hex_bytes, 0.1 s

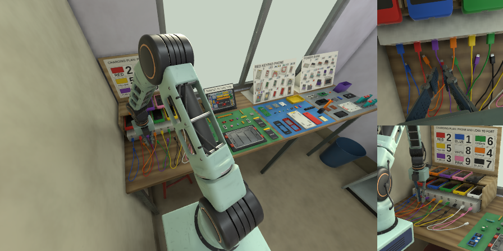R -233 655 475, -3 100 7, 88 0 47, 14. Base. Camera 708, 0 74 68, 100 0 0

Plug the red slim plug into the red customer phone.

7E67BB7FE7F5800892E68800800800
